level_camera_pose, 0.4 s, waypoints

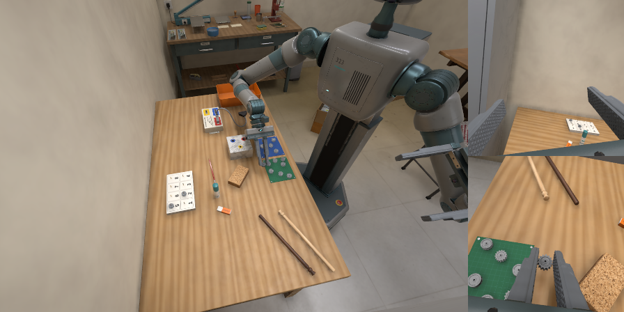R 123 775 619, 14 71 -69, -98 -1 -21, 23. L 402 412 256, -99 7 -13, -14 -34 93, 128. Base. Camera 864, -2 76 65, 100 2 0
R531694405514571431402499479023 L601603314401507487486466593128 B500500500

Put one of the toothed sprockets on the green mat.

R558696409528572436408500460019
